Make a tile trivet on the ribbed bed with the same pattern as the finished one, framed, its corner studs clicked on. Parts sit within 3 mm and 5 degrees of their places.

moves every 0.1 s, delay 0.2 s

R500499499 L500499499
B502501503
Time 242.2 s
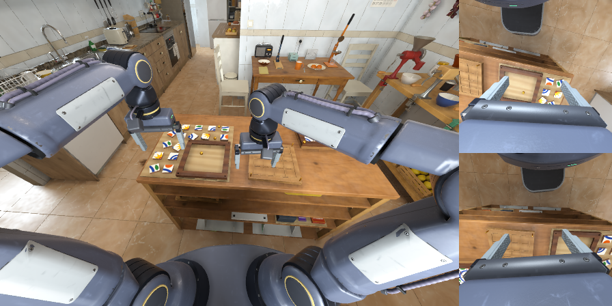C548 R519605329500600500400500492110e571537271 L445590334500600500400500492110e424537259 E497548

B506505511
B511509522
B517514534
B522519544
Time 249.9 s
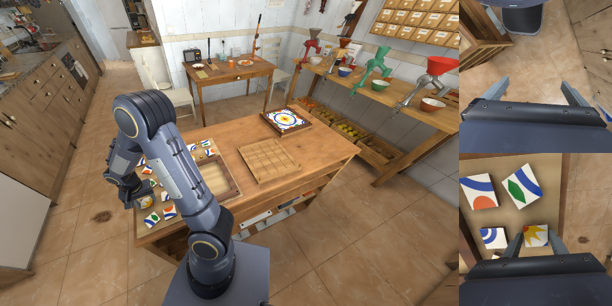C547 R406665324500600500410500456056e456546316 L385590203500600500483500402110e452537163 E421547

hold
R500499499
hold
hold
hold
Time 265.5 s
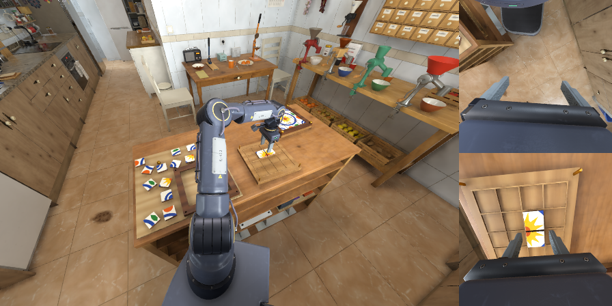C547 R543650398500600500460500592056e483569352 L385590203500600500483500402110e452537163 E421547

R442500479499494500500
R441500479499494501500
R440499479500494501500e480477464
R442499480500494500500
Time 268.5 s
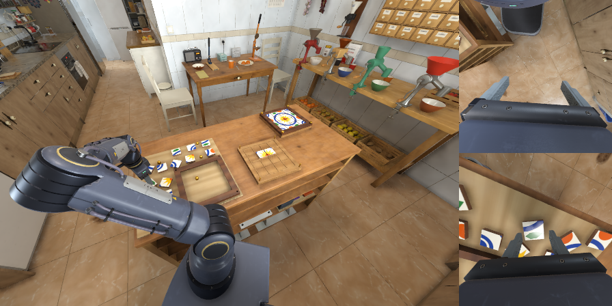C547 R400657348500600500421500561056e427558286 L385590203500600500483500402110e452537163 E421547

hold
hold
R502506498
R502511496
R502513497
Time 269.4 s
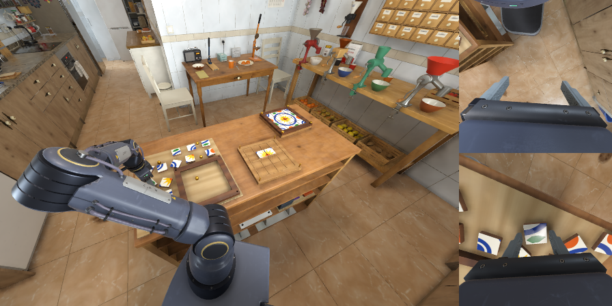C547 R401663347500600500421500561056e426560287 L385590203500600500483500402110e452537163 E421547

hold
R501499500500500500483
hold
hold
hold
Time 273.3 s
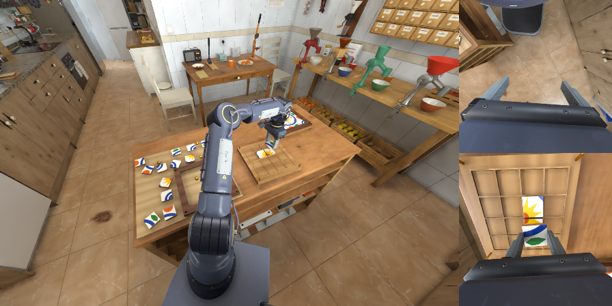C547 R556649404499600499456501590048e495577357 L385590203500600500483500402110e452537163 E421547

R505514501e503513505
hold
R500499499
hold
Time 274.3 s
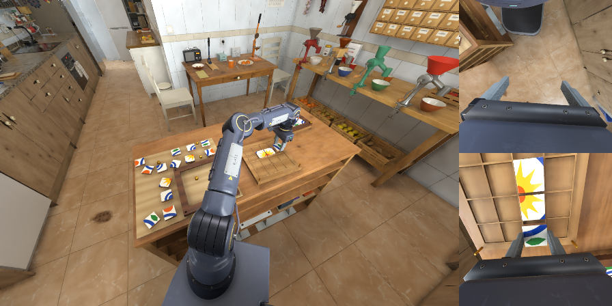C547 R566657407500600500461500592048e504588360 L385590203500600500483500402110e452537163 E421547

hold
hold
R501504498
R501508498
R501509498500501500500
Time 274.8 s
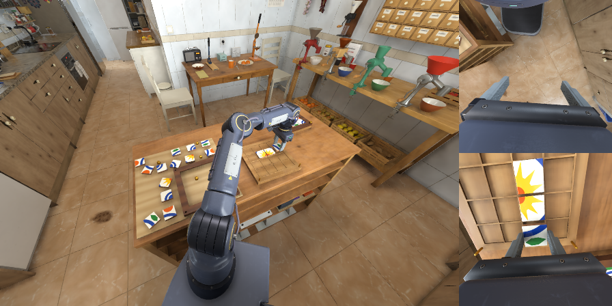C547 R566657407500600500461500592048e504587360 L385590203500600500483500402110e452537163 E421547

R500507499500501500510
R500504499500500500508
hold
hold
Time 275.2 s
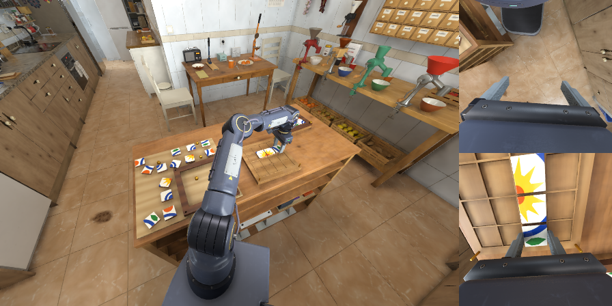C547 R566661407500600500462500592048e504589361 L385590203500600500483500402110e452537163 E421547

hold
hold
hold
hold
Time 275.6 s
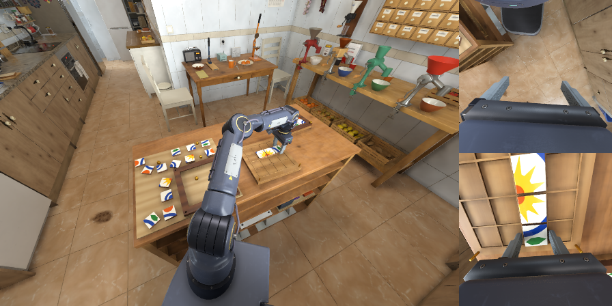C547 R566661407500600500461500592056e504589361 L385590203500600500483500402110e452537163 E421547

R496483499
R488469500
R469471501
R449485502
R438494502
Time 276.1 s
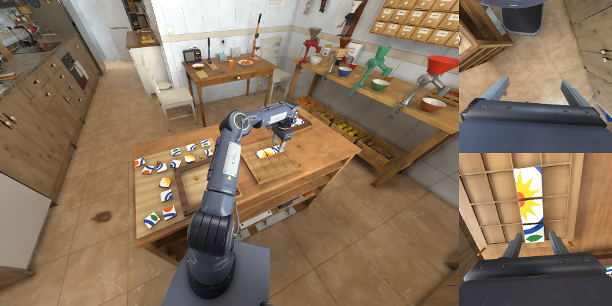C547 R562653407500600500462500592056e502585359 L385590203500600500483500402110e451537163 E421547

R437498502500499500500e453480491
R438499502
R438499502
R438499502499499500500
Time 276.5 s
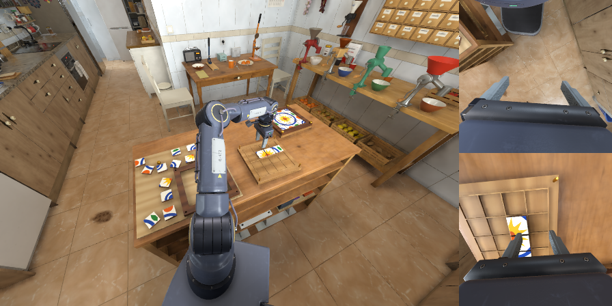C547 R537651408500600500461500592056e484574356 L385590203500600500483500402110e452537163 E421547

R438499503
R437499503500499501500e468491485
R437499502e468494485
R438499502
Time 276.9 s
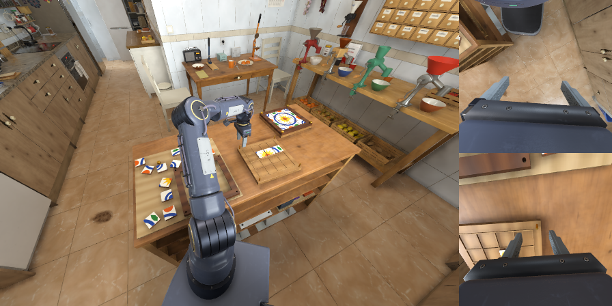C547 R510651409501600500460501592056e469568349 L385590203500600500483500402110e452537163 E421547

R438499502500499500500
R438499502
R439499502500499500500
R437499503
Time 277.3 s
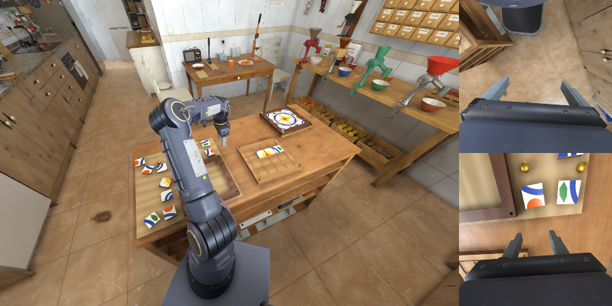C547 R483651409500600500459500591056e456565342 L385590203500600500483500402110e452537163 E421547

R437500503e474510492
R438504502500499501500e475514494
R442508502e478516496
R459514501
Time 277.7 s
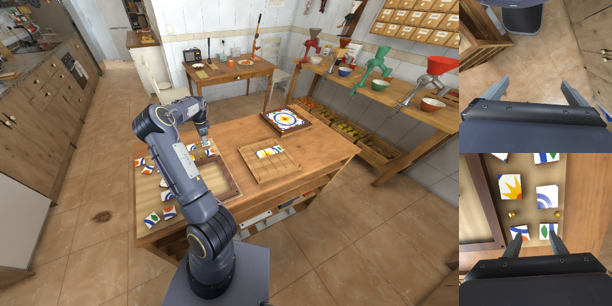C547 R455651410501600500458501591056e445568337 L385591203500600500482500402110e452537163 E421547

R477517500500499500500
R490512500
hold
hold
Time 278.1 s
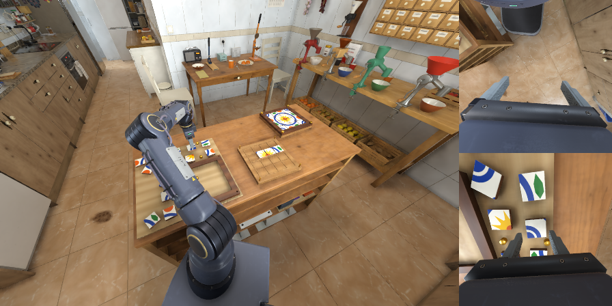C547 R439657411501600499457501590056e438574336 L385590203500600500483500402110e452537163 E421547

hold
hold
hold
R502498499
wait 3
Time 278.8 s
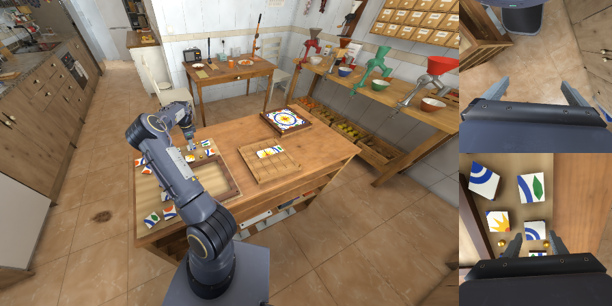C547 R439658411500600499457501590056e438575337 L385590203500600500483500402110e452537163 E421547

R500509498
R500518498
R501517498500501500500
R501511499
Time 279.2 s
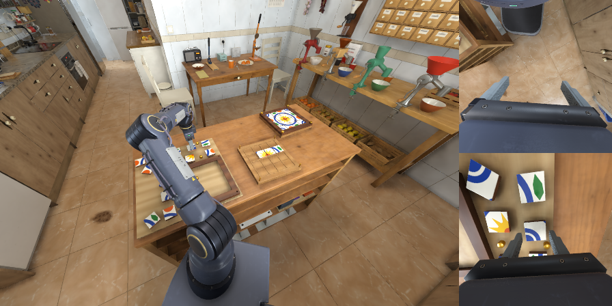C547 R439660411500600500457501590056e438575337 L385590203500600500483500402110e452537163 E421547

hold
hold
R500499499501500500483
hold
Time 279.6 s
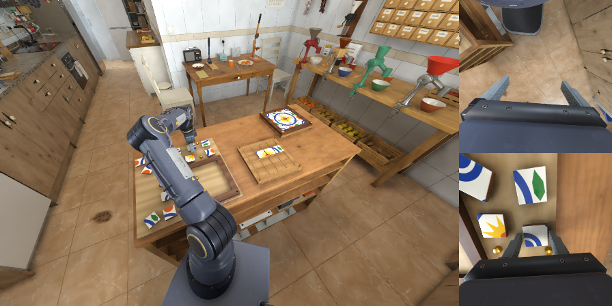C547 R439665411500600499457501590056e437578338 L385590203500600500483500402110e452537163 E421547

hold
hold
hold
hold
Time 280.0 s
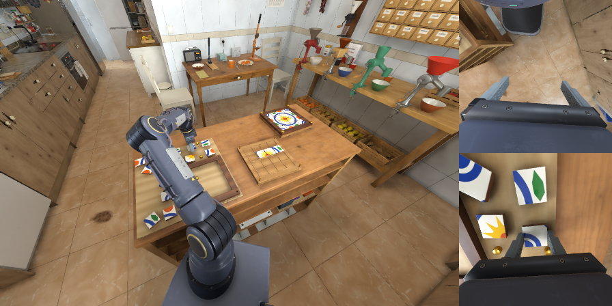C547 R439665411500600500457500590048e437577338 L385590203500600500483500402110e452537163 E421547

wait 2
R503482499
R507465499500499501500
R524460500500494501500
R543469501500489500500e520482502
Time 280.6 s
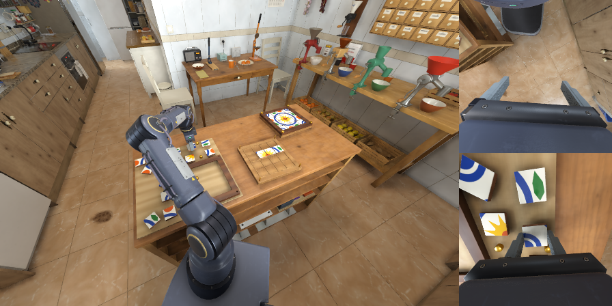C547 R440660411500600500457500590048e437576337 L385590203500600500483500402110e452537163 E421547

R556482502500484500500e523487507
R561493502500480500500
R564499501500478500500
R563499501500478499500
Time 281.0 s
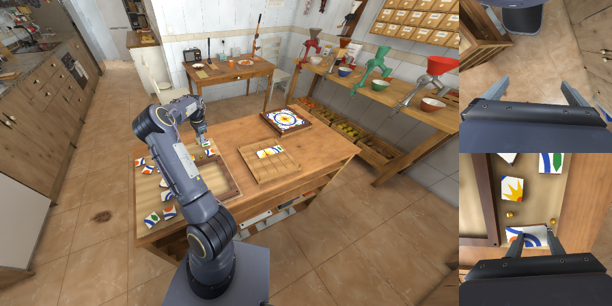C547 R459649412499600500441500581048e445568338 L385590203500600500483500402110e452537163 E421547

R563498502500478499500
R563499502500478500500
R563499502500478500500
R563499502500478500500e530507515
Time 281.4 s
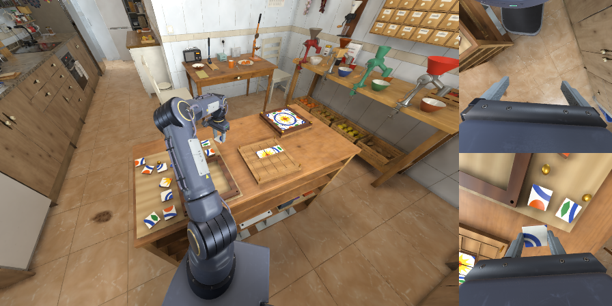C547 R485649414500600500418500558048e459565343 L385590203500600500483500402110e452537163 E421547

R562498501500478500500e530510515
R563499502501477500500e534512515
R563499502501478500500e536514514
R565499502501478500500e540518514
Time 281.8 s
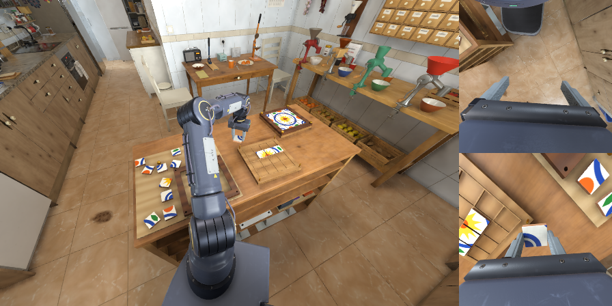C547 R512650415500600499404500528048e472568350 L385591203500600500483500402110e452537163 E421547

R563499501500478500500
R561500501500478500500
R563502502501477499500
R558506502501478499500
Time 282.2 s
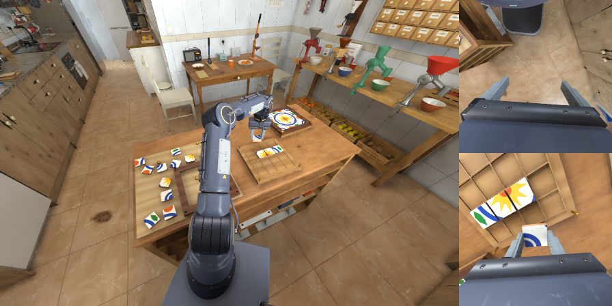C547 R539649417500600499400500495048e489576356 L385590203500600500483500402110e452537163 E421547

R541514500500482500500
R523519499500486500500
R508513500501492500500
R502503500
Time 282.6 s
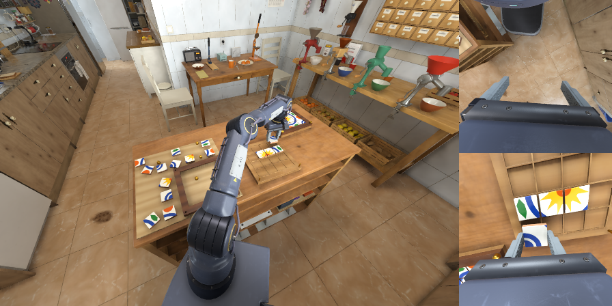C547 R559654418500600499406499466048e508588359 L385590203500600500483500402110e451537163 E421547

hold
hold
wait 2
R499499499
R498499499
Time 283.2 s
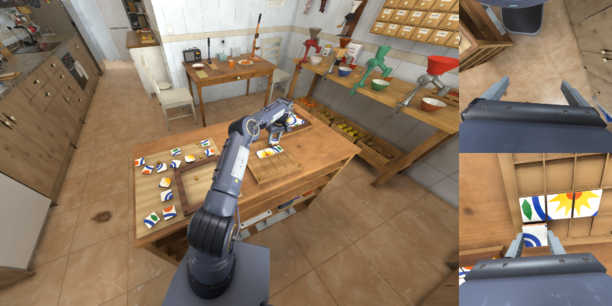C547 R561657419500600500407500462048e510590359 L385590203500600500483500402110e452537163 E421547

hold
R500499499
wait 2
R500504499
R500509499
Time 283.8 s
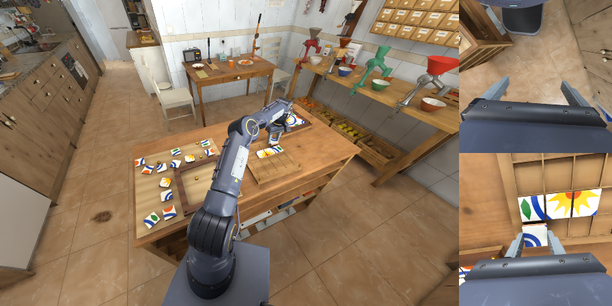C547 R560657419500600500407500462048e510590359 L385590203500600500483500402110e452537163 E421547

R500510499
R501507499500500500510
R501503499500500500508
hold
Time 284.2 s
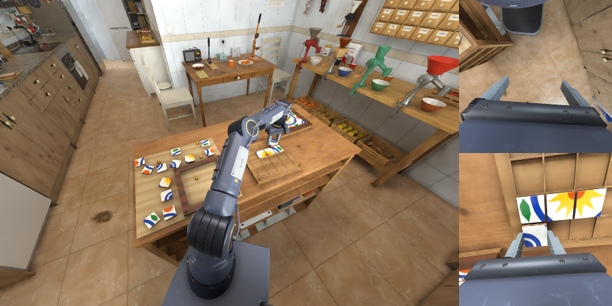C547 R560660419500600500407500462048e510591360 L385590203500600500483500402110e452537163 E421547

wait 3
R500499499
hold
hold
R496482499
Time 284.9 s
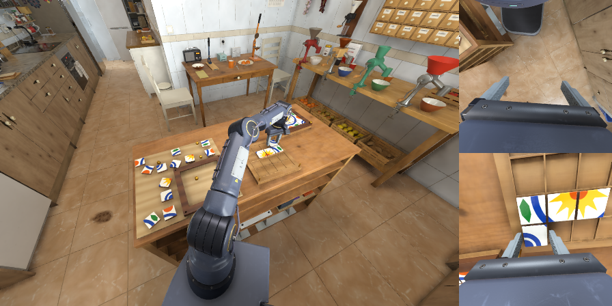C547 R561661419500600500407500462056e510592360 L385590203500600500483500402110e452537163 E421547

R489467498
R469469496
R448484493500499500500e452466496
R437493493
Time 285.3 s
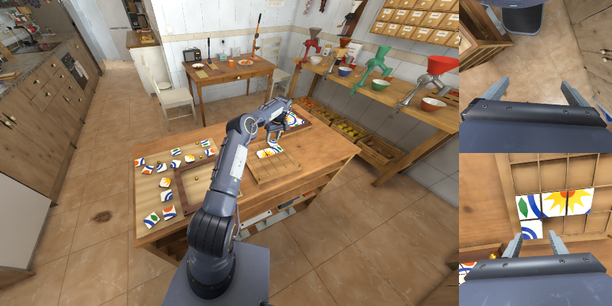C547 R557652418500600500407500462056e508587359 L385590203500600500483500402110e451537163 E421547

R435497493
R438499492499499500500
R438499492
R437499492500499500500
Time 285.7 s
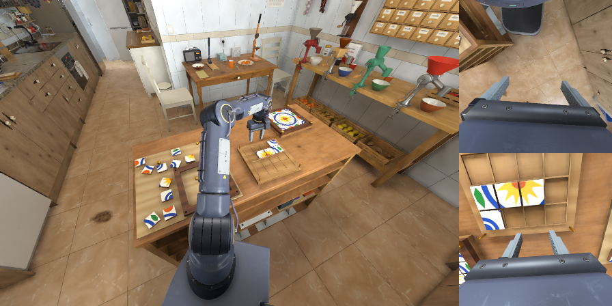C547 R531650415500600500408500461056e488573355 L385590203500600500483500402110e452537163 E421547

R435499492500499500500
R436499493e471486483
R436499493500499500500e472489484
R436499492500498500500e475491484
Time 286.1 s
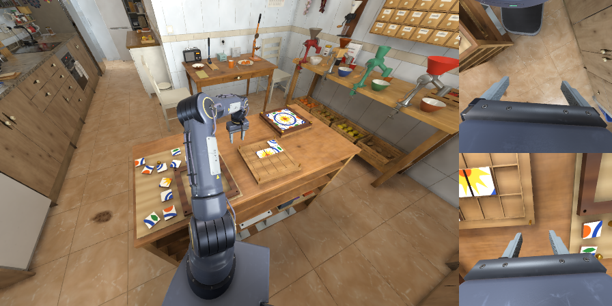C547 R503650412500600500408500460056e475563346 L385590203500600500483500402110e452537163 E421547

R436499492e477493485
R436499493e477496487
R436499493500499501500e477498488
R437499492
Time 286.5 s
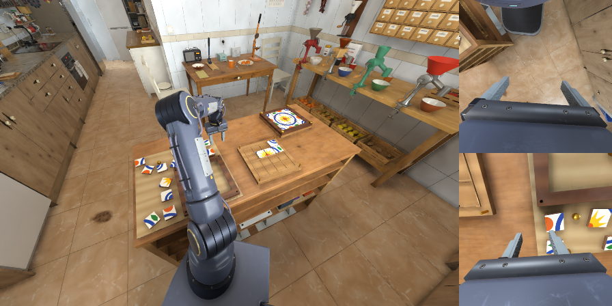C547 R476650408501600500409501458056e464559339 L385590203500600500483500402110e452537163 E421547

R437499492
R437499492500499500500
R437500493500498500500
R437504493
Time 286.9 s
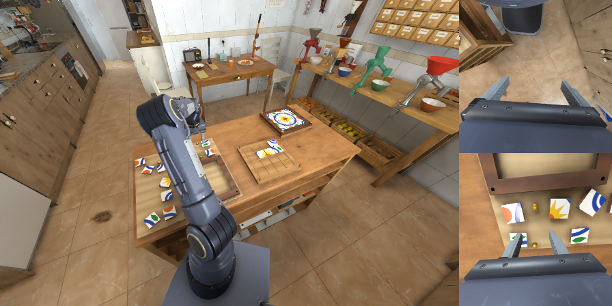C547 R448650405500600500410500457056e454559334 L385591203500600500483500402110e452537163 E421547

R442509493
R458515494500499501500e477518499
R476518496
R490513498
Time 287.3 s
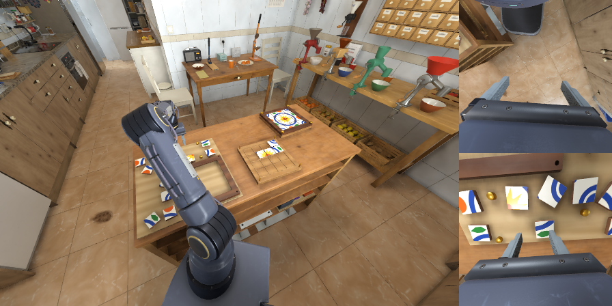C547 R423653402501600500410501456056e443564332 L385591203500600500483500402110e452537163 E421547

hold
hold
hold
hold
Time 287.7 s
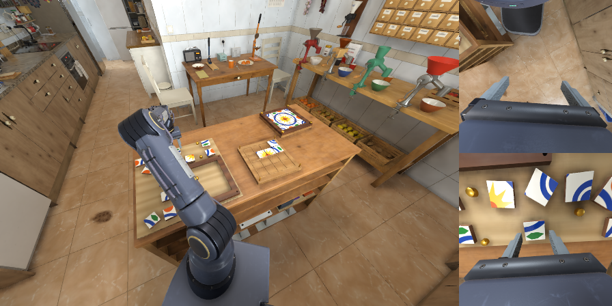C547 R418658401500600500411500455056e439568332 L385590203500600500483500402110e452537163 E421547

hold
hold
R502498499
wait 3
R501510499
R501519499
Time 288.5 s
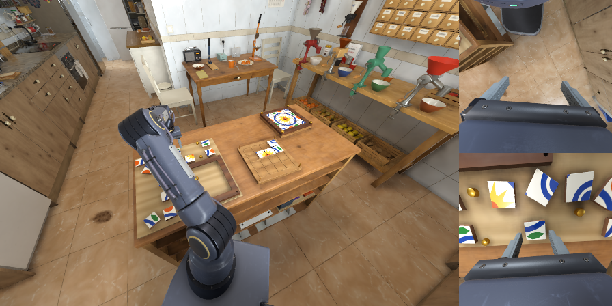C547 R419657401500600500411500455056e439568332 L385590203500600500483500402110e452537163 E421547

R501518499
R501511499
R501504499
hold
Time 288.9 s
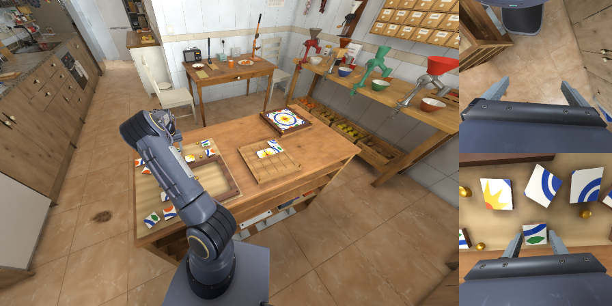C547 R419664401500600500411500455056e438570333 L385590203500600500483500402110e452537163 E421547

hold
R501499500500500500483
hold
R501499499
hold
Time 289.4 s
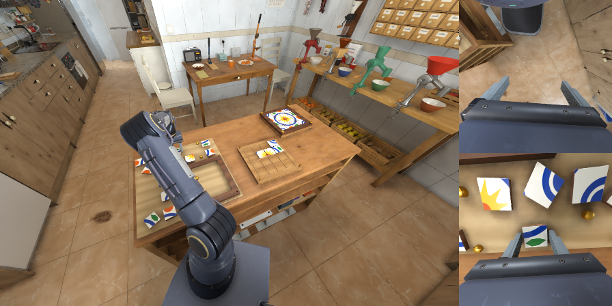C547 R419665401500600500411500455056e438571334 L385590203500600500483500402110e452537163 E421547

hold
hold
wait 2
R502482499
R506467499
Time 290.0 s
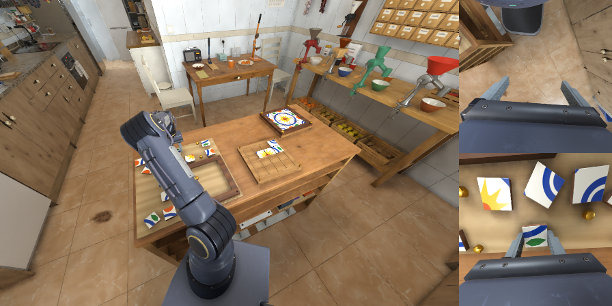C547 R419665401500600500411500455048e438571334 L385590203500600500483500402110e452537163 E421547

R523462500
R541468501
R554481501500501500500
R560493501
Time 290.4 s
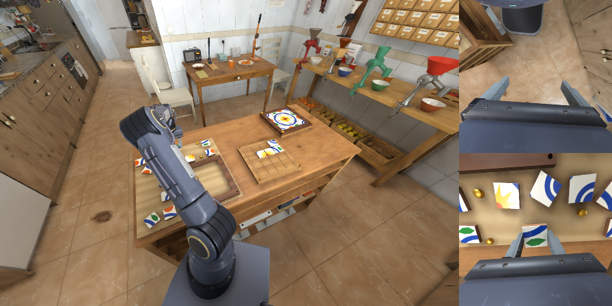C547 R423654402500600500411500455048e442565332 L385590203500600500483500402110e452537163 E421547

R561499502e521491504
R562499502500501499500
R561499502
R561499501500501500500
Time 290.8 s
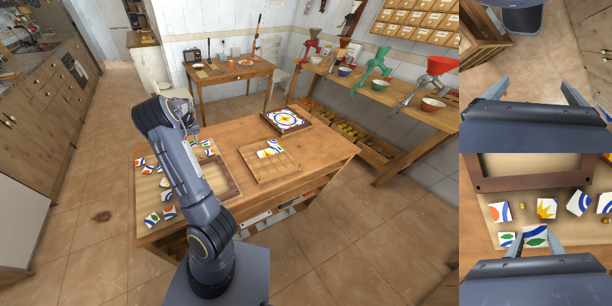C547 R447650403500600500410500456048e453558332 L385590203500600500483500402110e452537163 E421547

R563499501
R560498502500501500500
R562499502
R562499502500501500500
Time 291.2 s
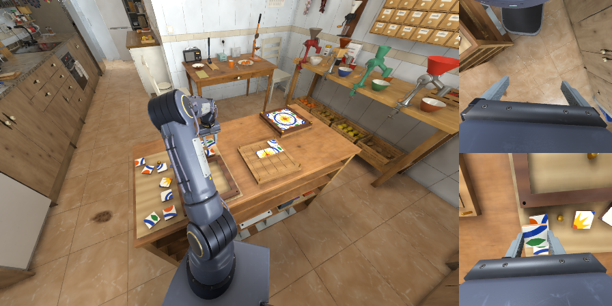C547 R473650405500600500410500457048e463556336 L385590203500600500483500402110e452537163 E421547

R561499501500501500500e517508514
R561498501501502500500
R562499502
R561499502
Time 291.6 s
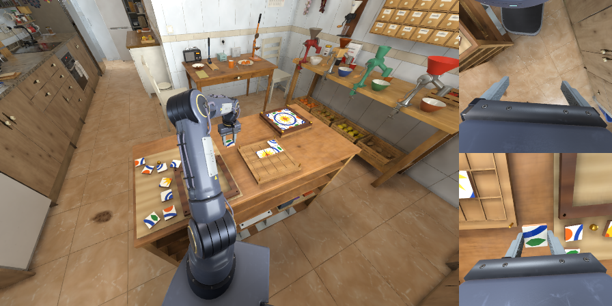C547 R499650406500600499409499458048e471558341 L385590203500600500483500402110e452537163 E421547

R561502501500501499500
R556506501
R539514500500501500500
R520519500
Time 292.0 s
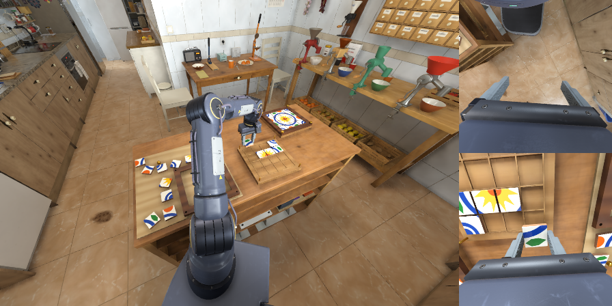C547 R525651408500600500408500460048e482565349 L385591203500600500483500402110e452537163 E421547

R508513499
hold
R500499499
hold
